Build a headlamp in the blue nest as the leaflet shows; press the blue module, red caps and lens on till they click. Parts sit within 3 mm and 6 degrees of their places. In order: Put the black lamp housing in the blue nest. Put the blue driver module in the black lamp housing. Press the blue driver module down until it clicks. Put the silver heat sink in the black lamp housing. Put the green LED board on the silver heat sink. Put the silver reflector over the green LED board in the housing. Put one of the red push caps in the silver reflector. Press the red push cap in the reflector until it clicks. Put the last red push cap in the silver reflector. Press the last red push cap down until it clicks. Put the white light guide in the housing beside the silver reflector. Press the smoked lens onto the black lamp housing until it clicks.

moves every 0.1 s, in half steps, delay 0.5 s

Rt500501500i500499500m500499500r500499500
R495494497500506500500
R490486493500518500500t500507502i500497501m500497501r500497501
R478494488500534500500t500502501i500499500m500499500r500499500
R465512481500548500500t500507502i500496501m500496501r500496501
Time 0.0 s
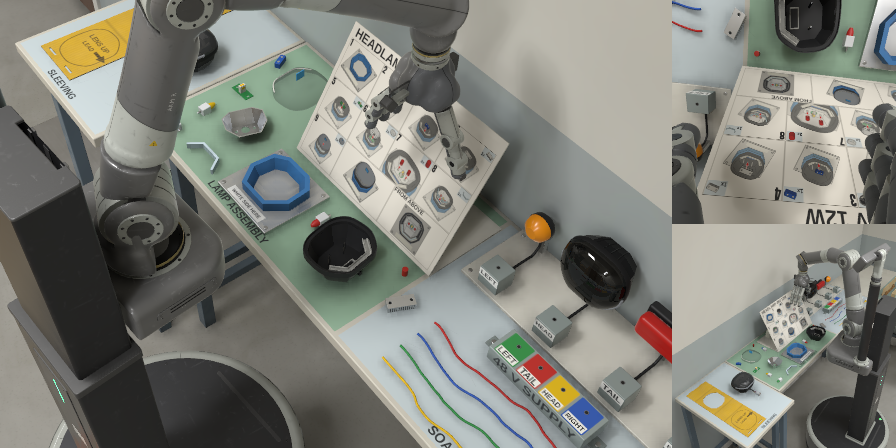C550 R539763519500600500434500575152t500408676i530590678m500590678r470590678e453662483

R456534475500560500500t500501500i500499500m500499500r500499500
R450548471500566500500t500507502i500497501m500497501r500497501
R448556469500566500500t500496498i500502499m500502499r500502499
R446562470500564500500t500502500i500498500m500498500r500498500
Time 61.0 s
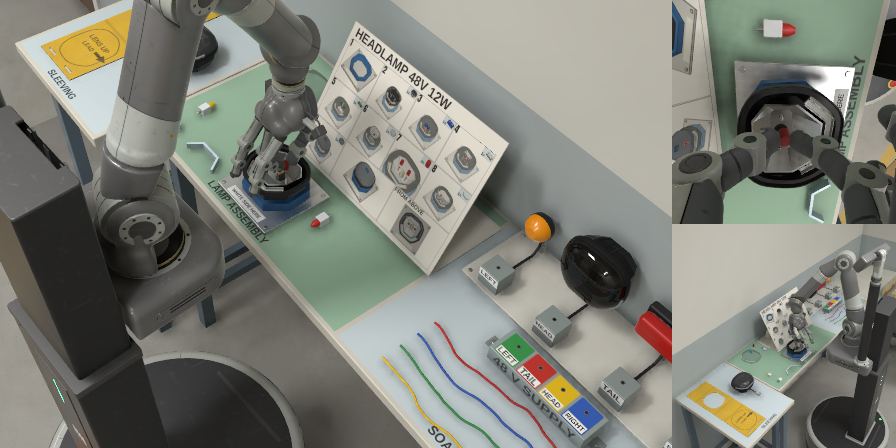C550 R479805545493600497421493439007t500484675i530594676m500515678r470595676e454663490

R500560500
R500546500
R500516500
R498500499502500499500
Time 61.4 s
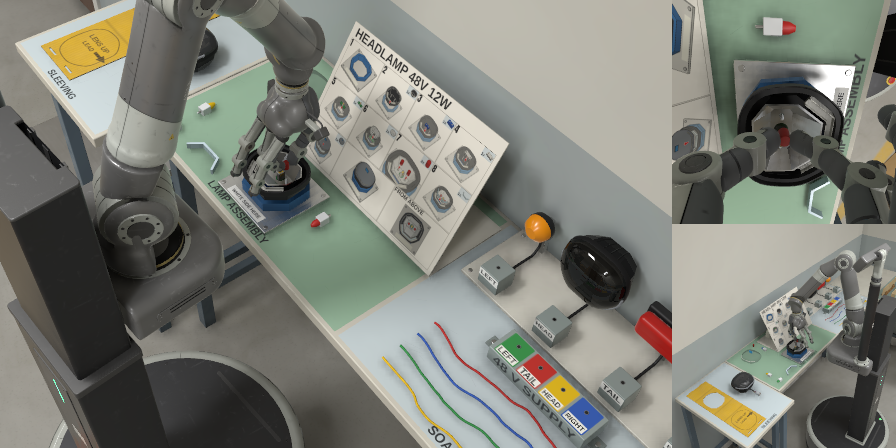C550 R480804545492600497421492439007t500484675i530594676m500515678r470595676e453662489

R500498500
hold
hold
R500502500t500505498m500491496
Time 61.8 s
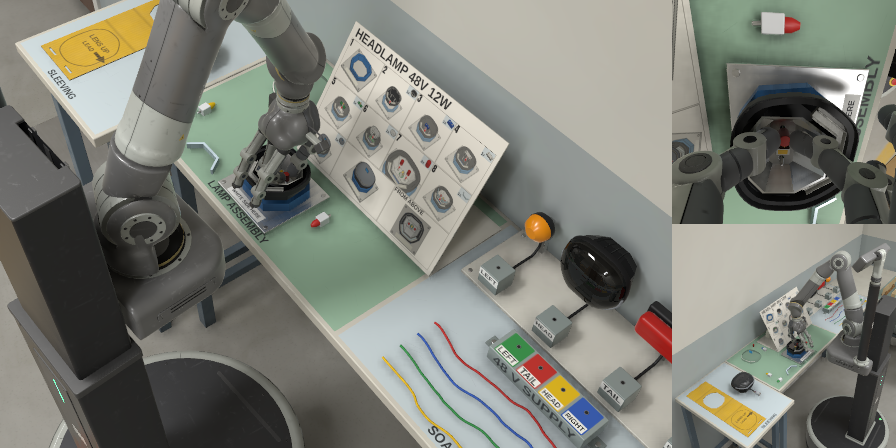C550 R480813546491600497421491439007t500485675i530594676m500515678r470595676e461666493

Rt500502500m500497499
Rt500499500m500501500
Rt500498500m500502500
Rt500497500m500502500
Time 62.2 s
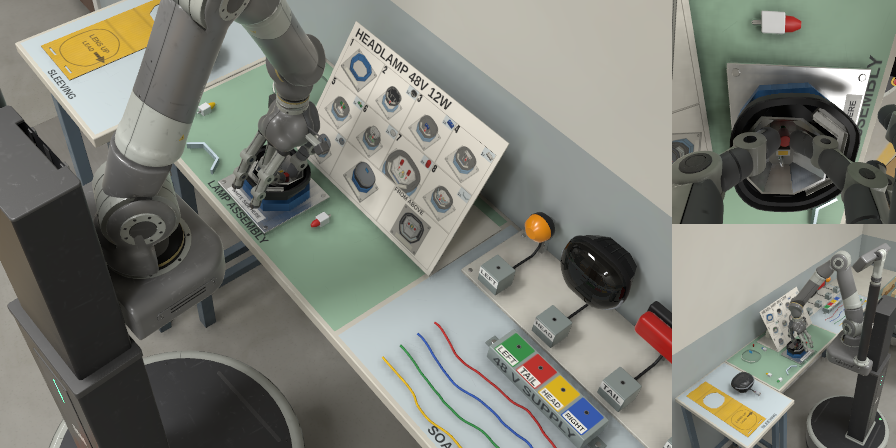C550 R480813545492600498421492439007t500485675i530594676m500515678r470595676e460665492

R502498499
R502490499t500497500
R500486500
R498490501
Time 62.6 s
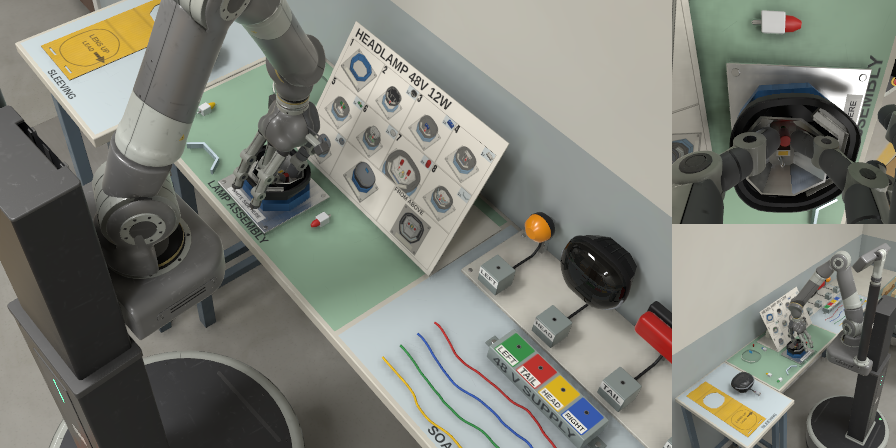C550 R480813545492600498421492439009t500484676i530594676m500516678r470595676e460666492

R500496500
Ri500511494r500511494
Rt500499501i500517491r500519489
Rt500503501i500529482m500496500r500528481
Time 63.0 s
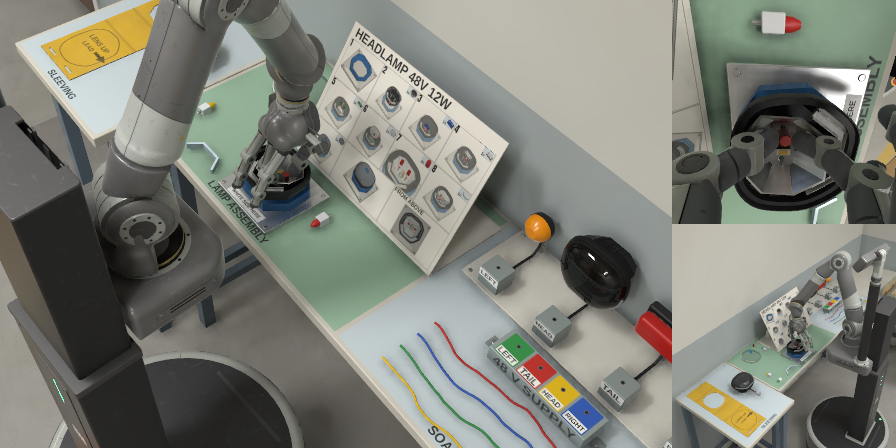C550 R480812545492600498421492439013t500482675i530594676m500518678r470595676e459665491

R495496495501500496500m500495500r500521485
R490494493502500491500t500505500m500495500
R485494492503500489500t500506500m500495500
R487498491503500489500t500505500m500495500
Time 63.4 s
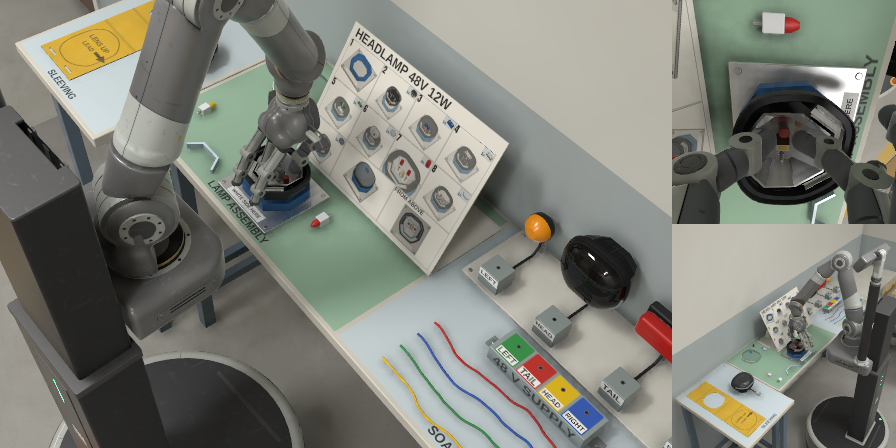C550 R480811545492600498421492439014t500481675i530599674m500518678r470600674e459665491

R494500493502500493500t500505500m500495500
Rt500504499i500502498m500494498r500500501
R500502500t500516492i500499501m500476487r500497503
R500504500t500522489i500493506m500467481r500493506
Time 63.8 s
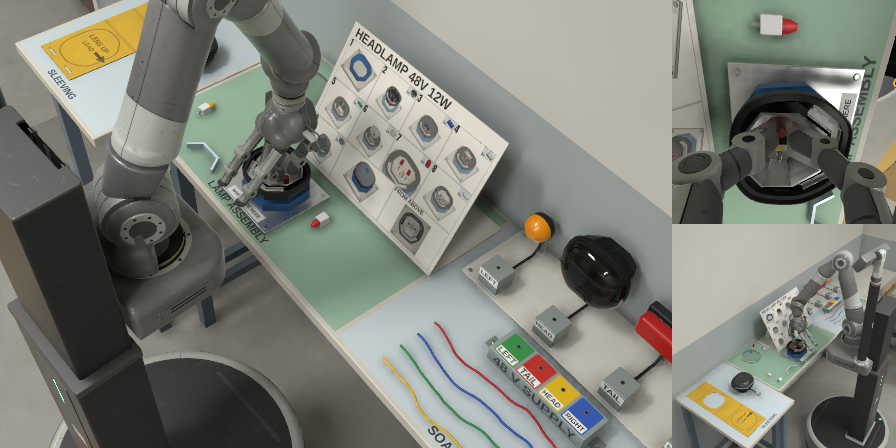C550 R478810544496600499421496439006t500484676i530623659m500513678r470624657e453663490

R500510500t500516492i500489508m500477488r500493506
R500516500t500509496i500490508m500487494r500492506
R500520500t500502498i500492506m500496498r500492506
R498526499t500499500i500492505m500499499r500492506
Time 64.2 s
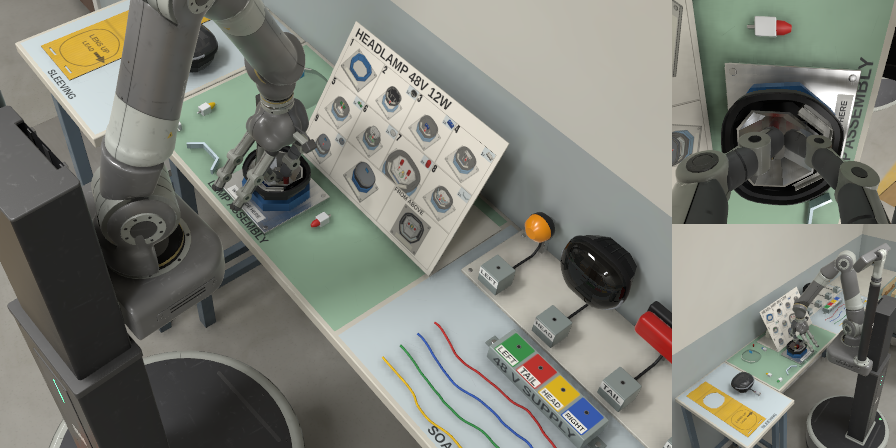C550 R477810543500600500421500439000t500489676i530622659m500508678r470625657e451662490

R498530499t500504498i500500499m500488495r500492505
R498534499t500517491i500504497m500466480
R495534495t500527482i500500499m500450461r500495503
Rt500527481i500493504m500449457r500493504
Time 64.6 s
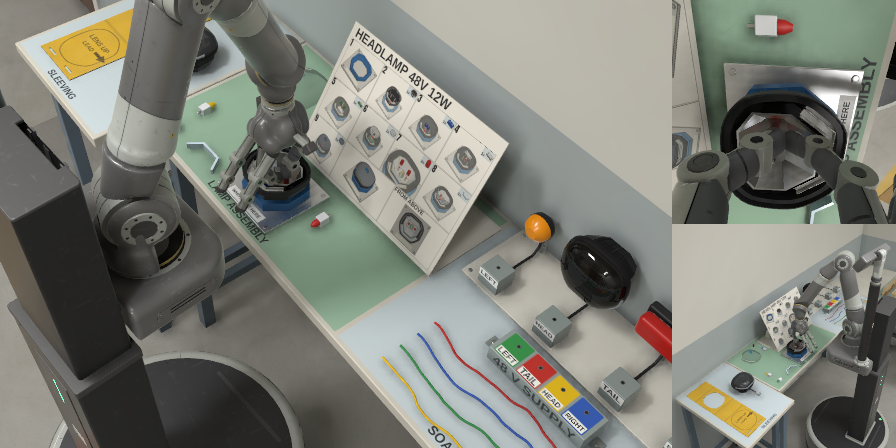C550 R477811544500600501421501439000t500491674i530612667m500508677r470616664e453662491

Rt500525482m500450458r500492504
Rt500520487i500492505m500455466r500491504
Rt500485507i500520485m500504503r500523484
R492528494m500503503
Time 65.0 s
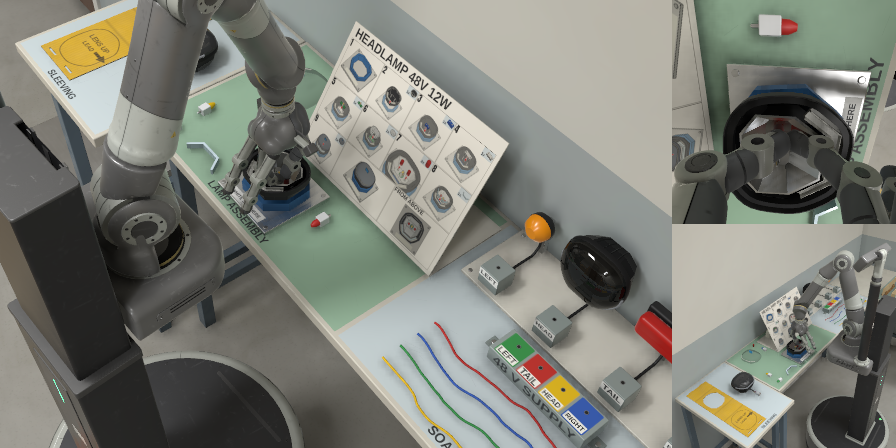C550 R478813544502600502421502439000t500495670i530611668m500510677r470607670e454663492

R492532494t500486508m500502503
Rm500498501
Rm500496500
Rt500487509
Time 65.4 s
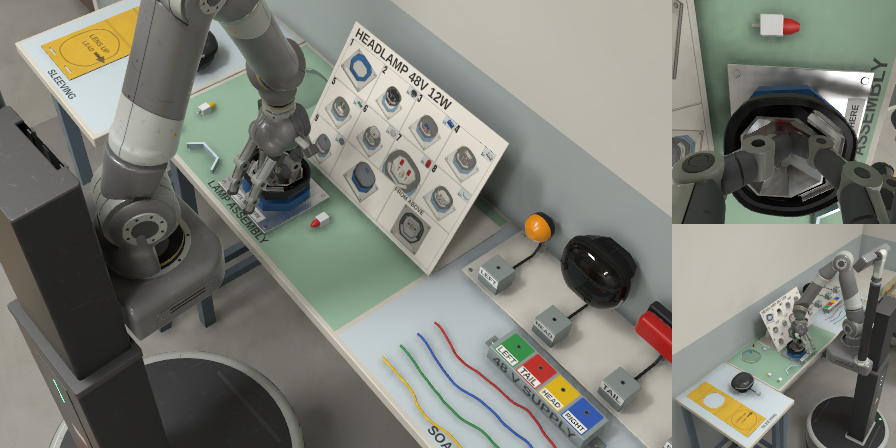C550 R478813544502600502421502439000t500495667i530602673m500509675r470599674e454663492

Rt500494506i500499502m500480490r500498502
Rt500508499i500496503m500460474r500494505
Rt500519491i500493506m500446455r500493506
Rt500518492i500493506m500451460r500493506
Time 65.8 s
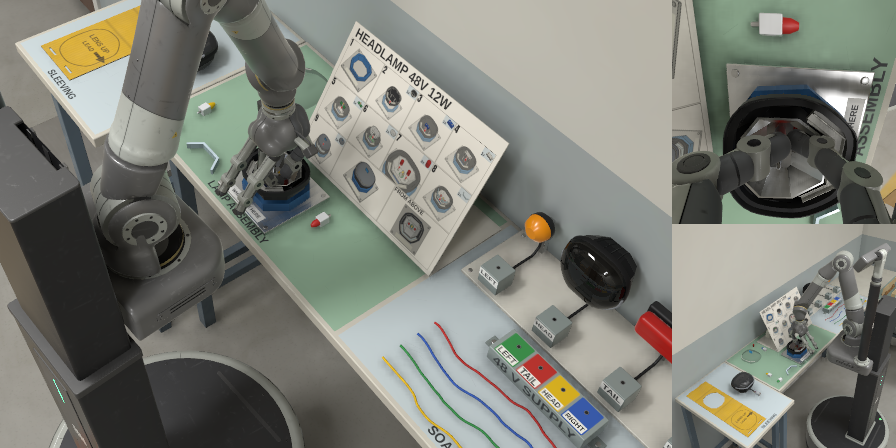C550 R478814544502600502421502439000t500494666i530624657m500511679r470624658e454663492

R495518495t500511497i500498502m500461471r500498502
R497502497t500493506i500503498m500489491r500503497
R497492497t500478510i500506495m500516500r500506495
R497482497t500476509i500506495m500522501r500505496
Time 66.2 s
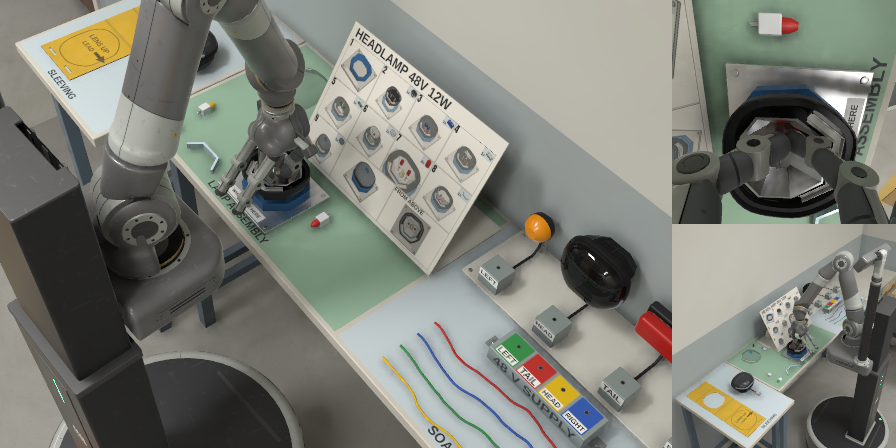C550 R478814544502600502421502439000t500493666i530622659m500507677r470621660e454663492

R500474500t500478508
R501470502r500504496
R500466500m500505501
R499462498500502500500
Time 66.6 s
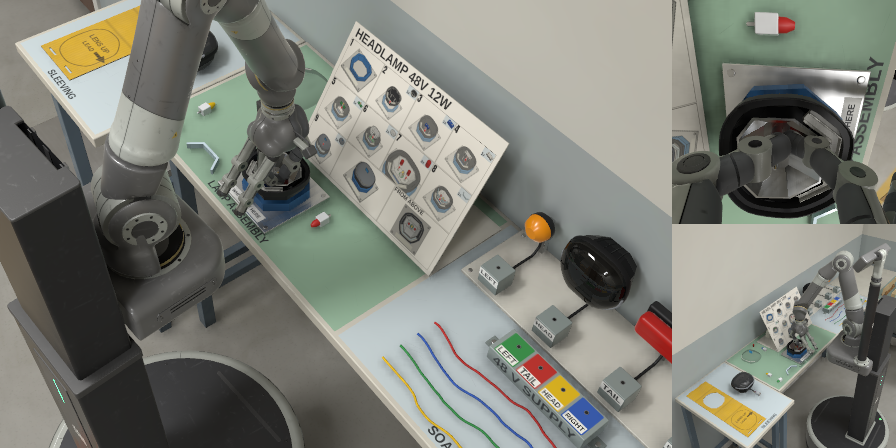C550 R477813544500600501421501439000t500493667i530620661m500508677r470618663e453663491

R486464510498524499500
R470470525496552499500
R465476537496568499500
R468482540496576499500
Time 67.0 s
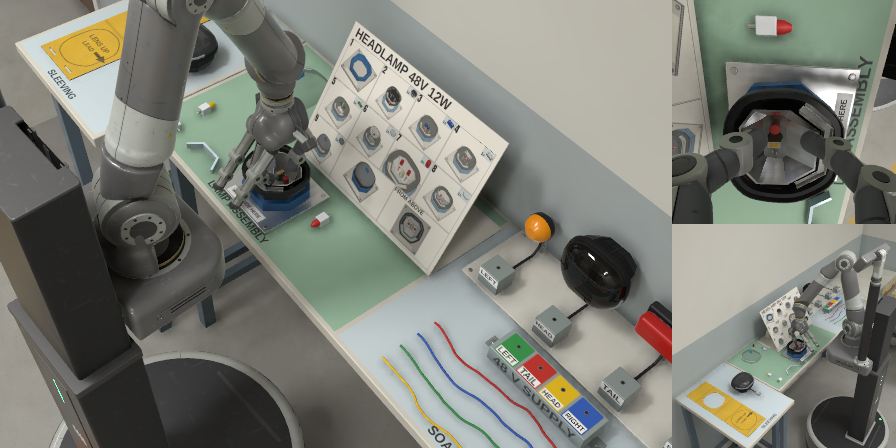C550 R477807544500600500421500439034t500470676i530625657m500528678r470623659e447661488

R471486546494580500500
R474490553494582502500
R475492559495584504500
R480492560495588504500
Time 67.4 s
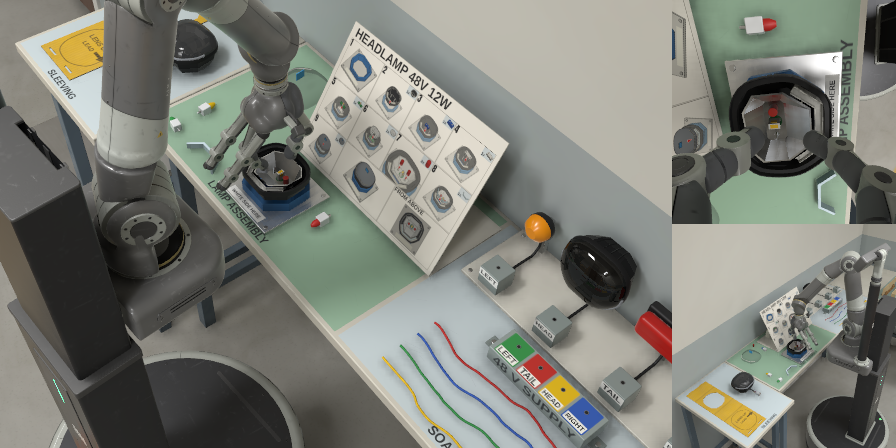C550 R473800547501600498407500462036t500469676i530625657m500529678r470624657e441659488

R483492563495592504500
R485494565495594505500
R488494566498594507500
R493496564500592506500
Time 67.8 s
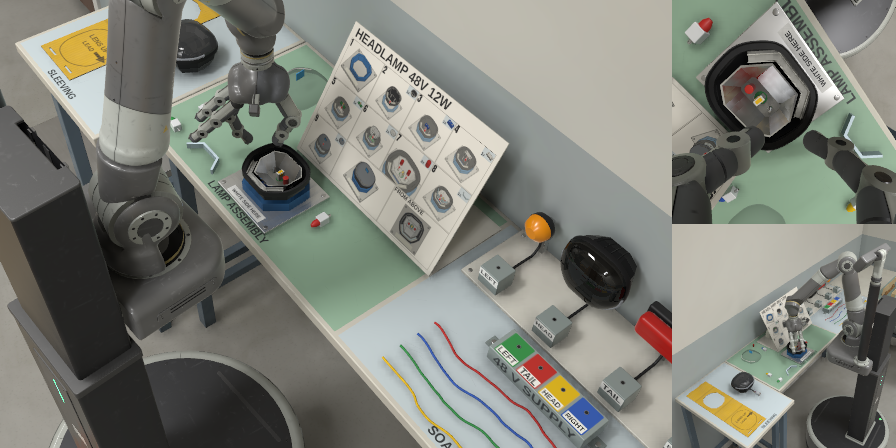C550 R466797558498600494403500523036t500469676i530625657m500529678r470624657e445661494

R495496564500592506500
R498496565502594508500
R502498564502594508500
R505498561504594507500
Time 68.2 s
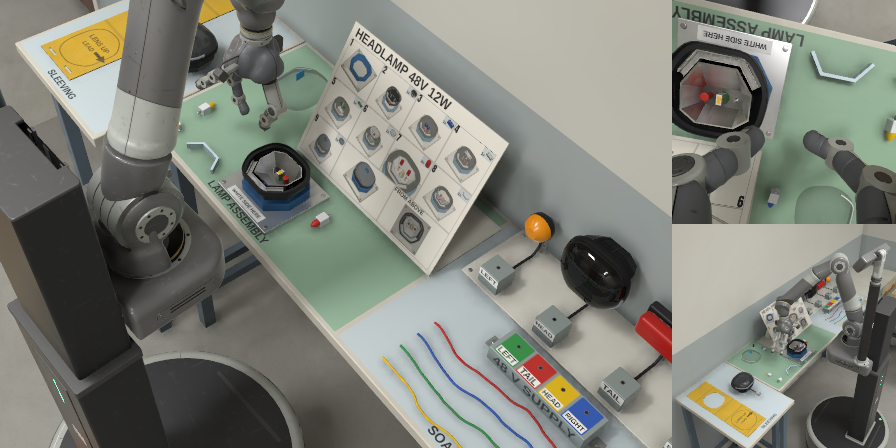C550 R463795572490599493441500581036t500469676i530625657m500529678r470624657e451665503

R507498560506594507500
R510498557507592504500
R511500553507588504500
R514500550507584502500
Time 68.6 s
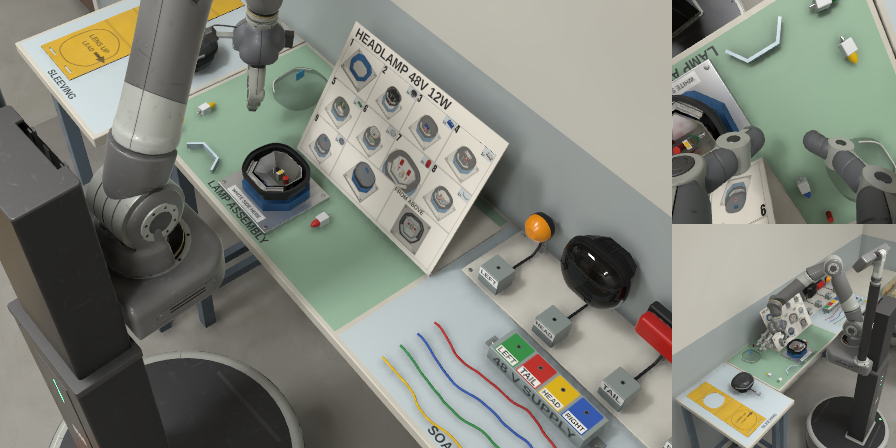C550 R462794587484599502509499600036t500469676i530625657m500529678r470624657e452667509

R516500548507580502500
R516502543508578500500
R518504541508576500500
R519502538508572498500
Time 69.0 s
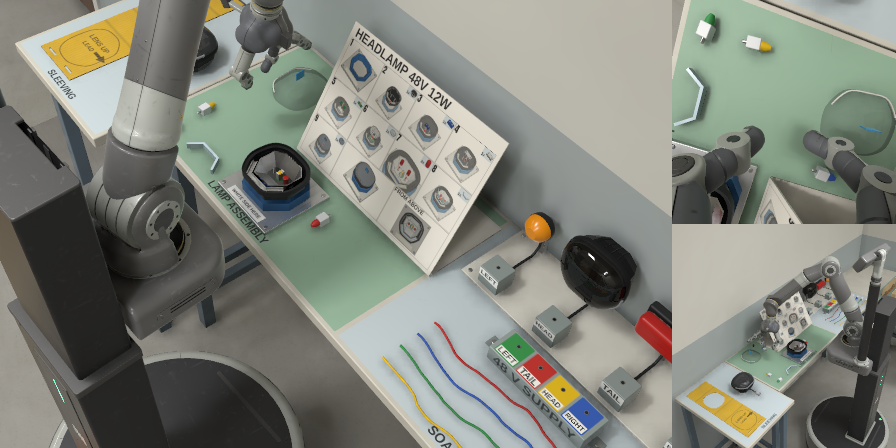C550 R464794600486598516572499569036t500469676i530625657m500529678r470624657e449668513

R523504537506572498500
R523504537505574496500
R526506534507576496500
R530508533507576494500
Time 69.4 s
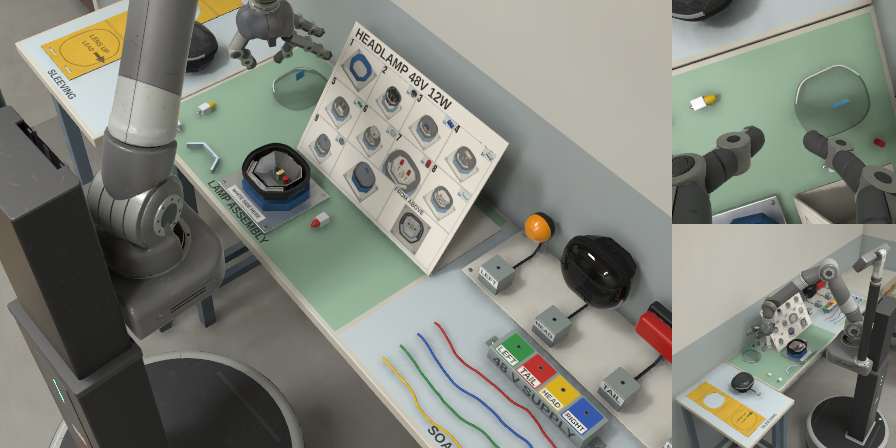C550 R467794611498597526599498514036t500469676i530625657m500529678r470624657e443669518

R536510531505580495500
R540514532504588493500
R548518530504592491500
R555524524502594491500
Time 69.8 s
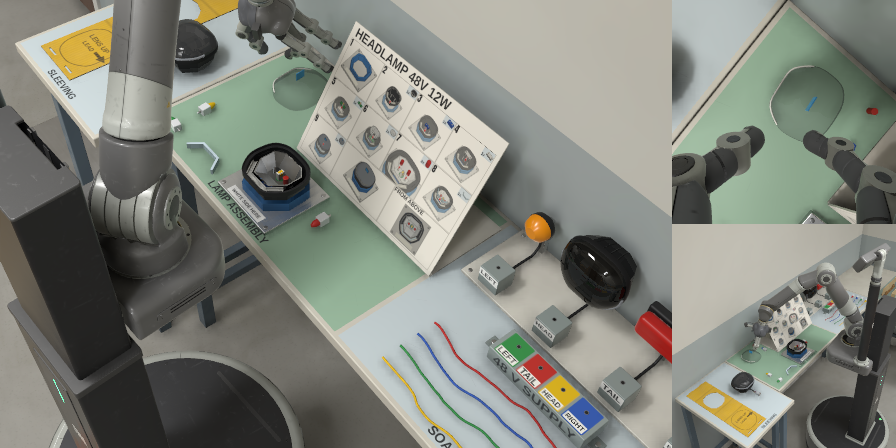C550 R473795619514595526591498459036t500469676i530625657m500529678r470624657e434673526

R558528515502590491500
R555532505500580492500
R549532497500566494500
R541530490501542496500
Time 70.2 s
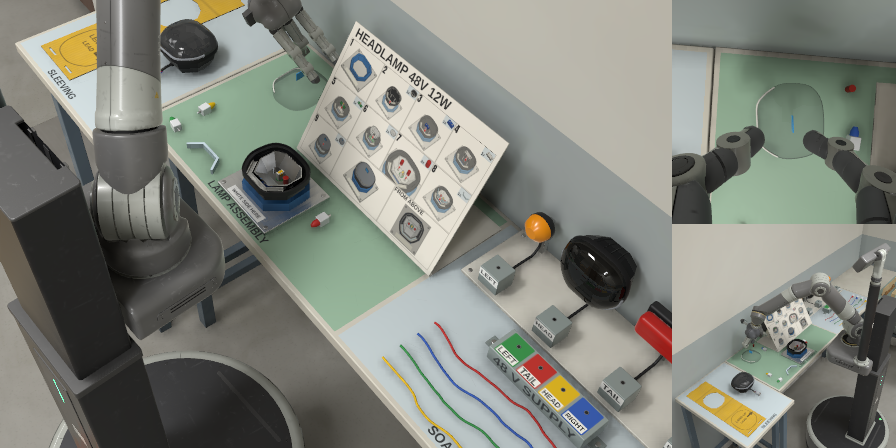C550 R482798626532594514548497412036t500469676i530625657m500529678r470624657e422684542

R532524487499520498500
R516510491500508500500
hold
R500500500
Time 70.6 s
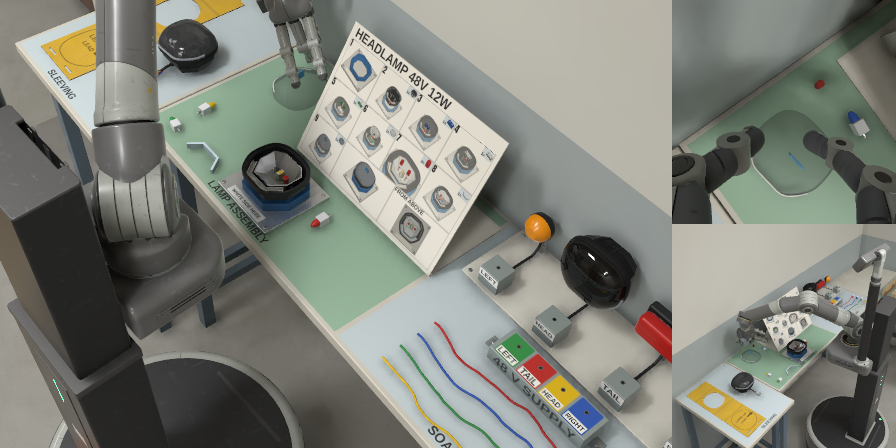C550 R494804628539592490484496401036t500469676i530625657m500529678r470624657e420704558

hold
R506504492t500505500m500495500e505494496
R525516470e513488494
R543528453t500505500m500495500e517486493
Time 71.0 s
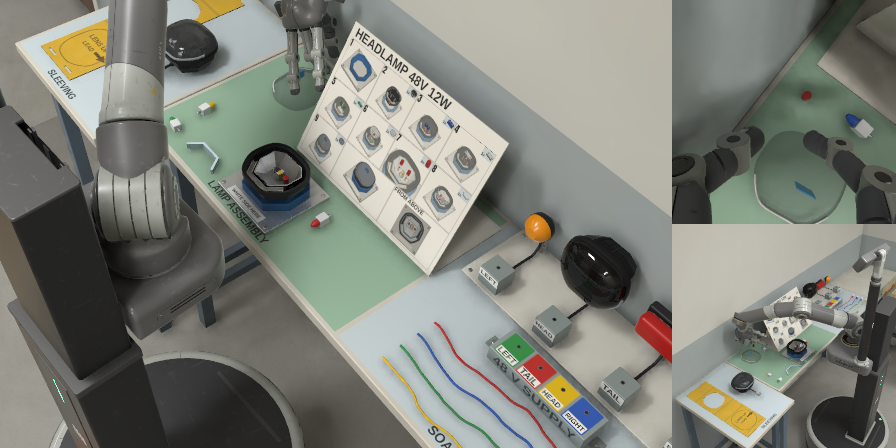C550 R499808626538591485469497405036t500469676i530625657m500529678r470624657e423708560

R546536450t500503499i500499500m500496499r500499501
R536536459t500506498i500497503m500492497r500495505
R521534473t500502499i500500499m500497499r500500501
R511534487t500504499i500497503m500495499r500497503
